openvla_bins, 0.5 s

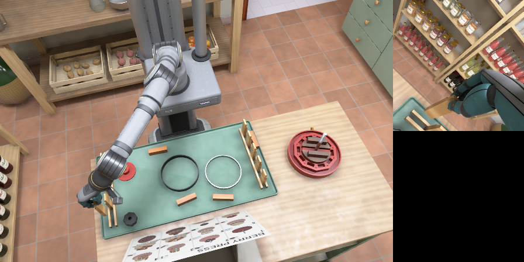R -311 223 954, 6 52 85, -97 24 -8, 3, tips 13 34 104, 18 50 106, 3 50 106. Base. Camera 1128, -5 -52 -85

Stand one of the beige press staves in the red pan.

128 123 121 128 128 128 0 128 128 128 128 128 128 128 128 128 128 128 128
